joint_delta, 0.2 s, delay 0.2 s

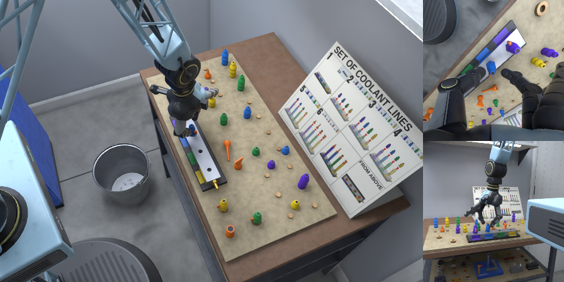R joints -7 33 5 127 2 13 -26, 590 119 106, 12 8 -99, 82 56 14, 32, tips 0 -29 176, 30 125 157, 0 27 178, -30 124 157. Torso joints 581. Base. Camera 297 -450 957, 30 47 -83, 84 -54 0

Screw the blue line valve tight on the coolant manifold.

R654529653471351563212501t500500500i500500499m500500500r500500500 B500500500
